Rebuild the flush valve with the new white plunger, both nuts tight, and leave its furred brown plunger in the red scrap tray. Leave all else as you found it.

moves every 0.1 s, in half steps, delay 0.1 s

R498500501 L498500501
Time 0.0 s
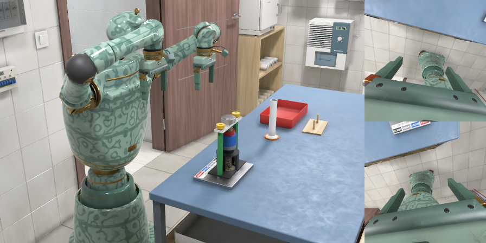C522 R471622625500600500450499414110e420585578 L519637698500600500450500414110e528596768

R498496501 L498496501
R498486501e499490503 L498486501e491480503
R497474503e496478506 L496474501e485462505
R495464504499500498500e492466507 L497462503499500498500e483454506
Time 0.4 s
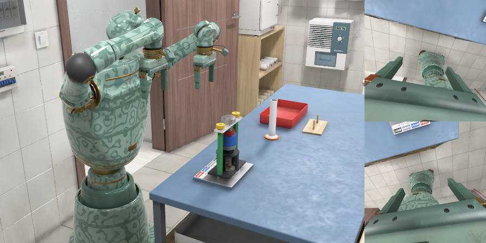C522 R471620625500600500449499414110e420584578 L519635698500600500450500414110e527595768

R496456501e491458510 L497456503e483448506
R498448501e489452512 L498448501e480442505
R498448501e490452514 L498448501e480444503
R500456500e491458511 L500456500e484452503
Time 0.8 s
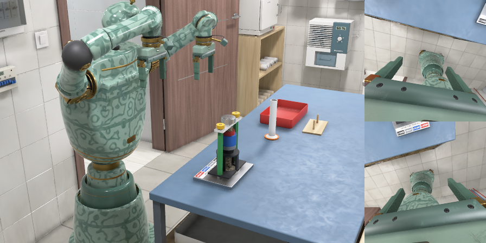C522 R470610626500600499449500414110e417575581 L518624698501600500450500414110e523583769

R500464500e494464506 L500464500e488460502
R500464500e492462507 L500462500e488458502
R498462501e492460509 L498462501e488458502
R498462501e492460509 L498462501e490460501
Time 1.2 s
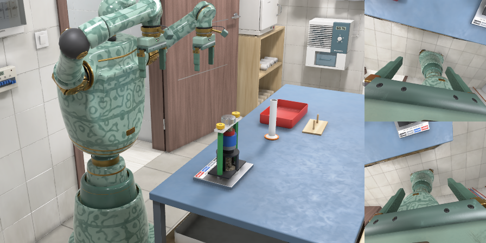C522 R470602626500600500449500414110e416566583 L518616698501600500450500414110e520573769

R500464500e494462506 L500464500e490460501
R500460500e494460508 L500460500e488456502
R500460500e494460508 L498460501e490456501
R498460501e494458508 L498460501e490456501
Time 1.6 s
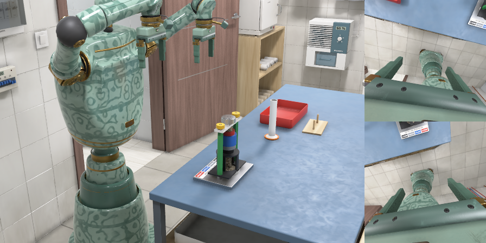C522 R470593626500600500450500414110e414558585 L518608698501600500450500414110e517564769

R500460500e494458508 L500460500e490456501
R500460500e494458508 L500460500e490456501
R500460500e494458508 L500460500e492458501
R500460500e494458508 L500460500e492456501
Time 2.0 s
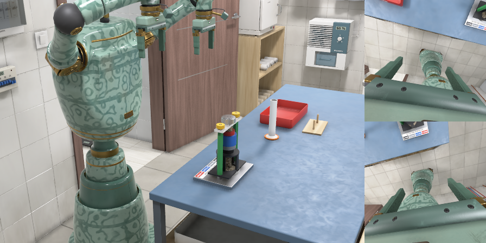C522 R470585626500600500450500414110e413548586 L518599698501600500450500414110e515554769

R500462500e496458506 L500462500e492456501
R500458500e496456506 L500458500e491454499
R500460500e496456506 L500458500e491452499
R500466500e497460503 L500466500e494456500
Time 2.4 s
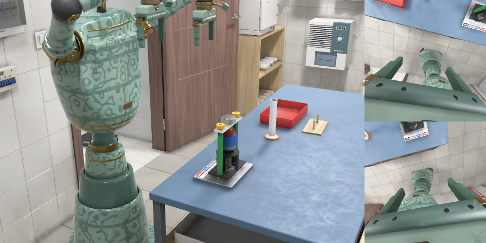C522 R470576626500600500449500414110e412539588 L518590698500600500450500414110e513544769

R500478500e499470503 L500478500e496468499
R499490498 L500490500e497484499
L502498499e497494499
hold
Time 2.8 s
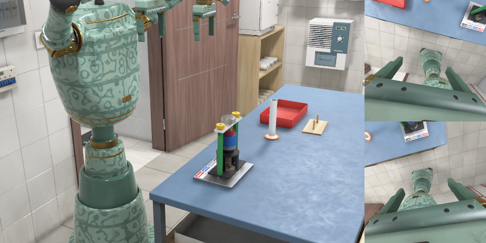C522 R470572625500600500450500414110e411533588 L519587698500600500450500414110e512537769

hold
R499496503
hold
B501500500
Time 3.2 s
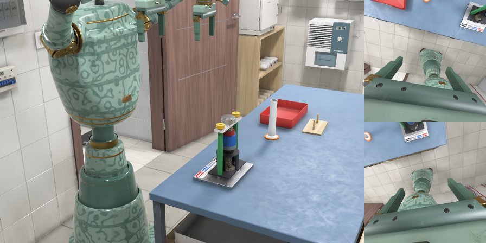C522 R471572625500600500450500414110e411533588 L519586698501600500450500414110e512537769

B503499500
B507497500
B510495500
B514494500
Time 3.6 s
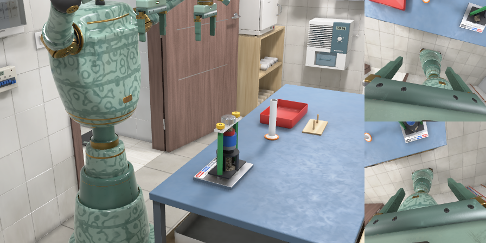C522 R472572624500600499450500414110e412533587 L520586697501600500450500414110e513537768

B517494500
B519493500
B521491501
B524490501
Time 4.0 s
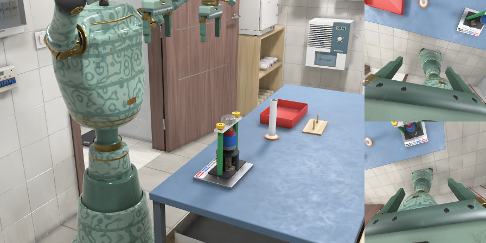C522 R477572618500600500450500414110e417533581 L525586690501600500450500414110e517537762

B526490500
B527490500
B527489500
B528489500
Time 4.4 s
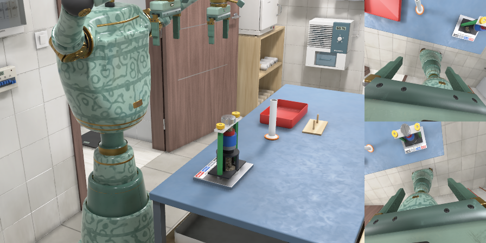C522 R485572608500600500450500414110e424533572 L533586680501600500450500414110e525537753

B528489500
B527489500
B526489501
B525490501
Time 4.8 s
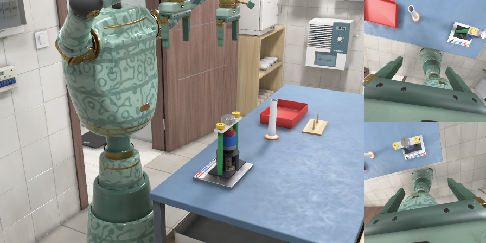C522 R493572597500600500450500414110e432533562 L541586670501600500450500414110e532537743

B524490500
B522491500
B519493500
B516494500
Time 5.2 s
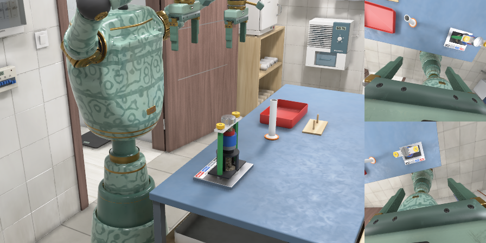C522 R499572589500600500450500414110e439533553 L547586661501600500450500413110e539537734

B513495500
B510496500
B507497500
hold
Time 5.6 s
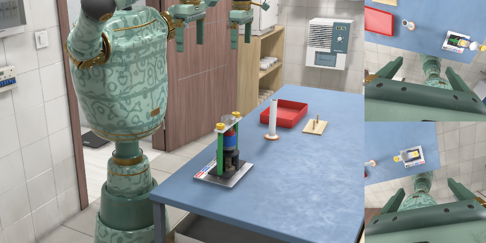C522 R503572585500600500450500414110e443533548 L551586657501600500450500413110e543537729

hold
hold
E500504
E501523
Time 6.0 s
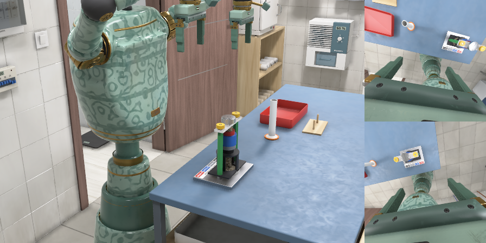C522 R503572585500600500450500414110e443533547 L551586657501600500450500413110e544537728

E502549
E503570
E503571
E503551
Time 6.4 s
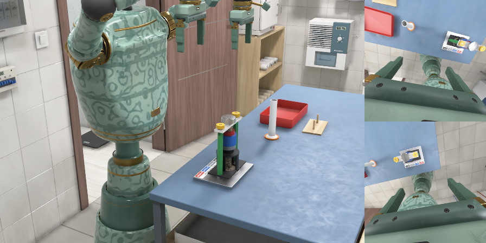C522 R503572584500600500450500414110e443533547 L551586657501600500450500413110e544537728

hold
hold
hold
hold
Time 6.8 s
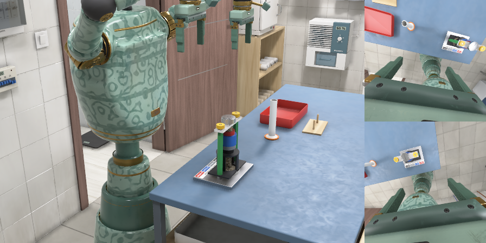C522 R503572584500600500450500414110e443533547 L551586657501600500450500413110e544537728

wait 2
L498504492500520500460
L495510485500544500460
L495518477500564500460
L493522473500580500472
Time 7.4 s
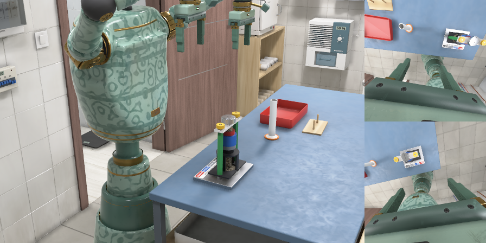C522 R503572584500600500450500414110e443533547 L550587655501600500437500422070e545539727

L494524468500592500500
L493524464501596502500
L491526465501598502500
L491526465500600500500
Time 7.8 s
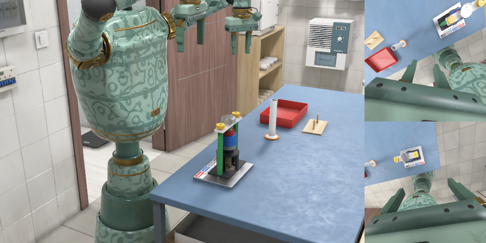C522 R503572584500600500450500414110e443533547 L549592649500600500403500477042e550546720

L491526465498600501500
L491526465498600501500
L493526466500598500500
Re500500500 L493524466500598500500e511556456
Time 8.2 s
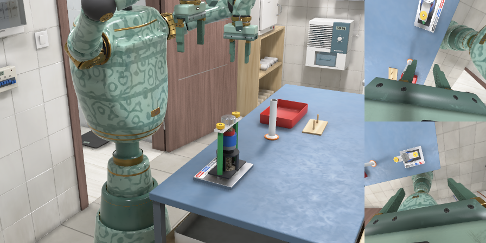C522 R503572584500600500450500414110e443533547 L548598641499600500413499550042e554557711

L491524465498600501500e508562453
L491526465498600501500
L493526466500600500500
L493524464500598500500e496534461
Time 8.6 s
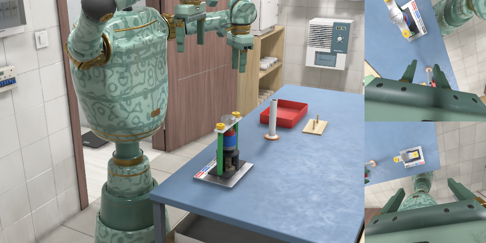C522 R503572584500600500450500414110e443533547 L546604633499600501471499596042e556569701

L491526465498598501500e495526464
L491526465497600499500e493524466
L492526467497600499500e493524471
L492524467498600501500e491526465
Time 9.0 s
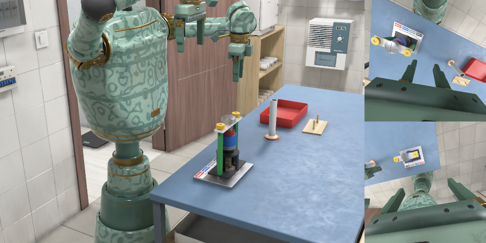C522 R503572584500600500450500414110e443533547 L545610625500600501544499590042e555576693

L492526467498600501500e490532468
L493526464498600501500e488530468
L493524464500598500500e485530465
L492524467500598500500e485528465
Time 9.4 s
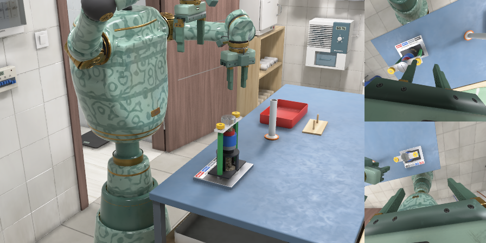C522 R503572584500600500450500414110e443532547 L544615618500600501593500536042e552581685

L492522469498590501500e487520473
L493520473498580501500e488518475
L496514480498562501500e487524479
L496510487498544501500
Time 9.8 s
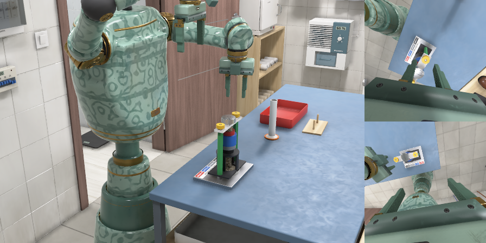C522 R503572584500600500450500414110e443533547 L542620611500600501595500470042e549586678

L498504492500522500500
L499502498
L500500500499500498500
hold
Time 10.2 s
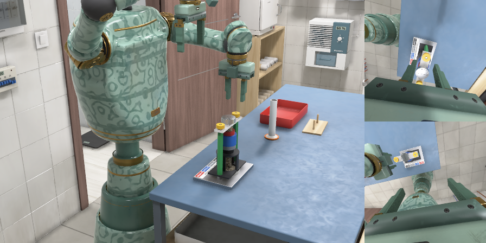C522 R503572584500600500450500414110e443533547 L542622609500600501587501451042e547589676

hold
hold
hold
L501516502498500501500
L503536503
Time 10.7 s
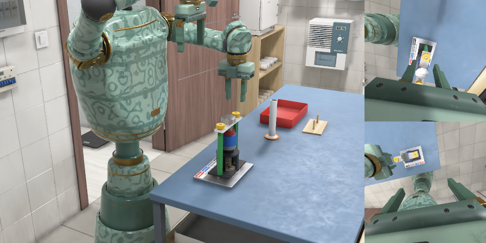C522 R503572584500600500450500414110e443533547 L542622609501600501587500451042e548590676

L503550503
L503552501
L500544500
L498532501
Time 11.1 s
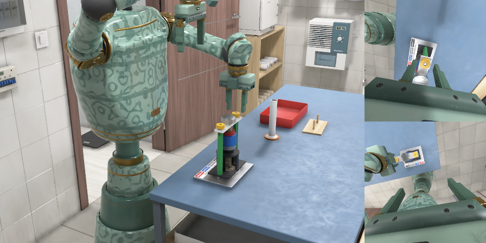C522 R503572584500600500450500414110e443533547 L543633609500600500587500451042e546598677

L498518501
hold
hold
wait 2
L498498501500500500460
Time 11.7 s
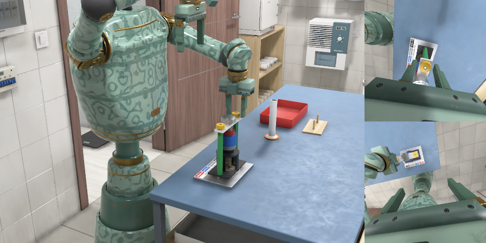C522 R503572584500600500450500414110e443533547 L543636609500600500587500451042e545602678

L498498501500500500460
L500498500500500500467
hold
L498498501500492500500
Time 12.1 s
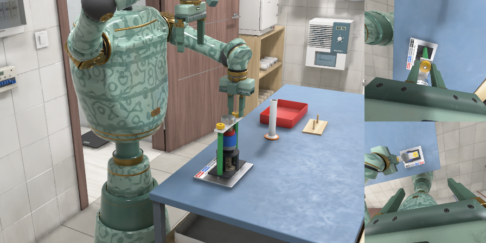C522 R503572584500600500450500414110e443533547 L543636609500600500587500451027e545602678

L498498501500452500500
L498498501500406500500
L498498501500384500500e513474506
L498498501500382500500
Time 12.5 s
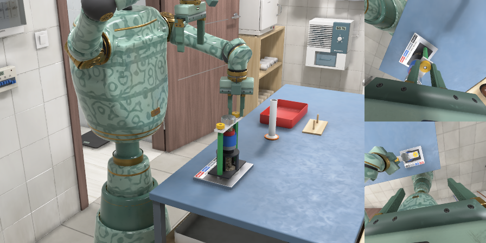C522 R503572584500600500450500414110e443533547 L543636609500600500600500496027e546599678

L500498500500382500500
L500498500500382500500
L500498500500380500500
L500498500500382500500
